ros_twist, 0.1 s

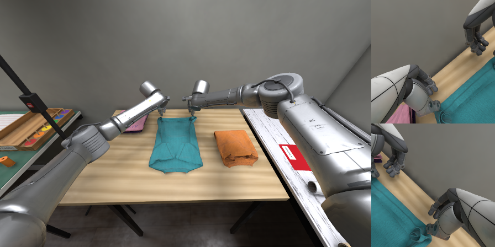R 847 -62 56, -1 -1 -100, 99 17 -1, 21, tips 16 32 134, 25 69 135, 6 69 135, -11 69 131. L 848 127 56, -1 0 -100, -99 10 1, 22, tips 15 -32 134, 25 -70 136, 7 -70 135, -11 -70 131. Base. Camera 143 -2 558, 76 -2 -65, -3 -100 0

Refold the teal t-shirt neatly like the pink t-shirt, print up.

right_twist: {linear: {x: 0.016, y: -0.009, z: 0.030}, angular: {x: 0.05, y: -0.08, z: 0.00}}
right_gripper: {position: 0.032}
right_thumb: {thumb_x: -0.001, thumb_y: -0.012, thumb_z: -0.001}
right_index: {index_x: 0.000, index_y: 0.011, index_z: -0.001}
right_middle: {middle_x: 0.000, middle_y: 0.017, middle_z: -0.001}
right_ring: {ring_x: 0.000, ring_y: 0.012, ring_z: 0.000}
left_twist: {linear: {x: 0.014, y: 0.008, z: 0.027}, angular: {x: 0.00, y: -0.05, z: -0.01}}
left_gripper: {position: 0.031}
left_thumb: {thumb_x: -0.001, thumb_y: 0.011, thumb_z: 0.000}
left_index: {index_x: 0.000, index_y: -0.011, index_z: -0.001}
left_middle: {middle_x: 0.000, middle_y: -0.010, middle_z: -0.001}
left_ring: {ring_x: 0.000, ring_y: -0.012, ring_z: 0.000}
cmd_vel: {linear: {x: 0.000, y: 0.000}, angular: {z: 0.00}}
